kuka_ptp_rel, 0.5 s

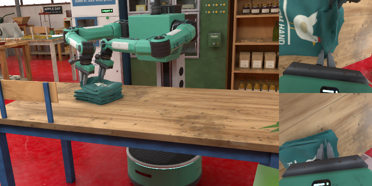R joints 90 25 -96 89 -96 100 65, 619 -139 112, -3 -29 -96, -1 -96 29, 10. L joints 84 9 -90 105 76 -74 97, 476 -137 112, 10 -30 -95, -1 -95 30, 10. Torso joints 594. Base. Camera 1764 1130 532, -76 -58 -29, -59 80 -5

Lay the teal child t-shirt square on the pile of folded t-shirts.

R: PTP_REL {A1 0.10, A2 -0.26, A3 -0.23, A4 -0.17, A5 -0.12, A6 0.49, A7 0.09}
R: GRIP(5.8)
L: PTP_REL {A1 -0.22, A2 0.28, A3 0.21, A4 0.12, A5 -0.13, A6 0.59, A7 -0.08}
L: GRIP(5.1)
